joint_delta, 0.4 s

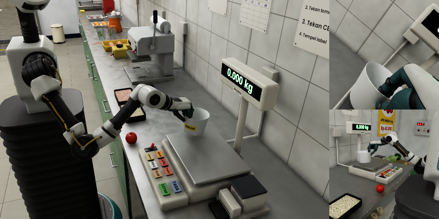R joints 22 34 112 35 -72 7, 561 -343 205, 34 5 -94, 93 13 35, 0, tips 15 37 124, 24 51 126, 6 54 125, -10 43 58, -21 41 53. Torso joints 390. Camera 154 -1272 819, 28 82 -49, 95 -32 0

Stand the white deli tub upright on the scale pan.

R460577471433549632499t501505499i499497499m500497498r500500500l500500499
